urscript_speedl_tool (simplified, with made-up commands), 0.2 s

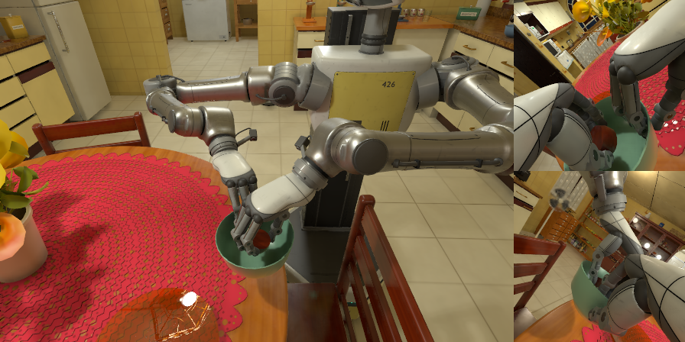R -23 433 428, 15 90 -41, 31 -44 -84, 0, tips 17 42 133, 24 59 135, 6 56 135, -11 59 131. L -6 420 357, -17 98 -9, 88 20 42, 34, tips 14 -24 134, 25 -73 136, 7 -75 135, -11 -69 131. Camera 564, -1 59 81, 100 2 0

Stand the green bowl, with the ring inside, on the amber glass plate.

right: speedl(in_tool([0.000, 0.000, 0.000, 0.00, 0.00, 0.00]), a=5)
right: rq_move(254)
right: set_thumb([0.000, 0.000, 0.000])
right: set_index([0.000, 0.000, 0.000])
right: set_middle([0.000, 0.000, 0.000])
right: set_ring([0.000, 0.000, 0.000])
left: speedl(in_tool([0.001, -0.003, -0.010, 0.00, 0.00, 0.00]), a=5)
left: rq_move(168)
left: set_thumb([0.007, 0.034, 0.003])
left: set_index([0.001, -0.023, 0.003])
left: set_middle([0.000, -0.018, 0.004])
left: set_ring([0.000, 0.000, 0.000])
